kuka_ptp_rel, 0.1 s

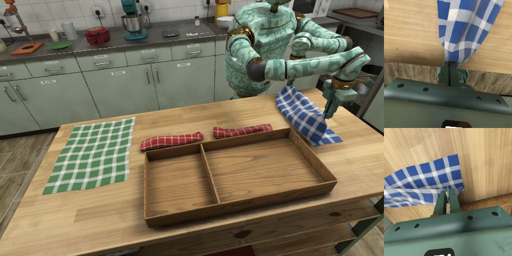R joints 97 35 -72 74 128 -128 24, 612 -247 118, 0 1 -100, 87 -50 -1, 9. L joints 91 -1 -81 111 129 -129 -56, 336 -65 79, -1 0 -100, -53 -85 1, 2. Torso joints 228. Base. Camera 837 -1034 606, -65 43 -63, 59 81 -6

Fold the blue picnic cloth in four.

R: PTP_REL {A1 -0.54, A2 -1.26, A3 0.15, A4 -1.40, A5 -1.24, A6 0.70, A7 -0.72}
R: GRIP(4.9)
L: PTP_REL {A1 -0.52, A2 0.70, A3 -0.07, A4 0.67, A5 -0.65, A6 -0.21, A7 -0.62}
L: GRIP(0.0)
